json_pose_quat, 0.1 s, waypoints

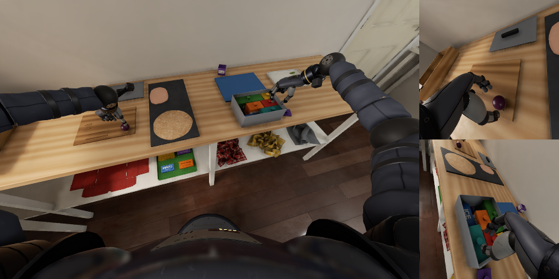R 648 -359 124, -1 2 -100, 56 83 1, 26, tips 15 26 124, 23 67 126, 7 68 125, -10 41 66, -22 39 59. L 599 405 73, 0 0 -100, -59 -81 0, 54, tips 15 -12 124, 23 -81 126, 7 -81 126, -10 -40 66, -21 -39 59. Base. Camera 122 -3 572, 57 -3 -82, -5 -100 0
{"right": {"position": [0.648, -0.359, 0.124], "rotation": [0.009, -0.295, -0.955, -0.006], "gripper": 0.026, "thumb": [0.015, 0.026, 0.124], "index": [0.023, 0.067, 0.126], "middle": [0.007, 0.068, 0.125], "ring": [-0.010, 0.041, 0.066], "little": [-0.022, 0.039, 0.059]}, "left": {"position": [0.599, 0.405, 0.073], "rotation": [0.001, -0.950, 0.311, 0.000], "gripper": 0.054, "thumb": [0.015, -0.012, 0.124], "index": [0.023, -0.081, 0.126], "middle": [0.007, -0.081, 0.126], "ring": [-0.010, -0.040, 0.066], "little": [-0.021, -0.039, 0.059]}, "base": [0.000, 0.000, 0.000]}

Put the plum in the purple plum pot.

{"right": {"rotation": [0.003, -0.300, -0.954, -0.005], "gripper": 0.027, "thumb": [0.015, 0.025, 0.125], "little": [-0.021, 0.039, 0.059]}, "left": {"position": [0.599, 0.404, 0.057], "rotation": [0.001, -0.951, 0.310, -0.002], "middle": [0.007, -0.082, 0.126]}}
